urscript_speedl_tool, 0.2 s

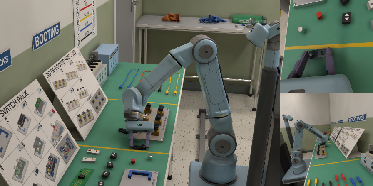R -10 714 1327, -1 68 -73, -100 0 2, 48. Base. Camera 730, 1 36 93, 100 -2 0

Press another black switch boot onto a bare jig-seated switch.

speedl(in_tool([0.000, 0.000, 0.000, 0.00, 0.00, 0.00]), a=5)
rq_move(117)
set_base([0.000, 0.000, 0.00])
